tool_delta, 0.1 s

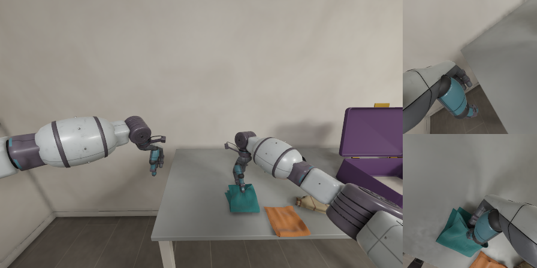R 198 551 552, -2 62 -78, 1 78 62, 0, tips 16 46 153, 28 60 154, 5 63 154. L -221 449 589, 0 99 -17, -3 -17 -99, 56, tips 21 -20 153, 30 -96 154, 6 -97 154. Base. Head 0 24. Camera 1392, 0 41 91, 100 0 0

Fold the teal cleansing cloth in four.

R502501502500500500501t508527490i501483493m501493497 Lt500500500i500500500m500500500 B500500500
